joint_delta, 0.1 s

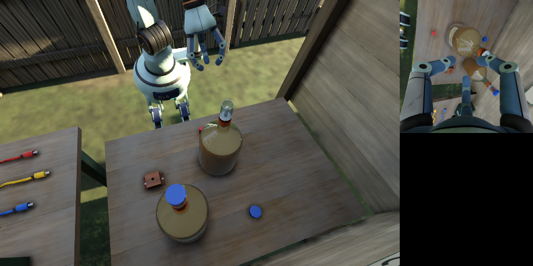R joints -29 -26 116 -10 53 34, 329 148 1112, 41 17 -89, 91 -8 41, 46, tips 0 -31 146, 26 15 146, -27 15 146. Torso joints 148. Base. Camera 803 4 1497, -51 13 -85, 24 97 0

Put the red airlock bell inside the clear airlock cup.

R498474596490432511501t500501499i500500500m499501500
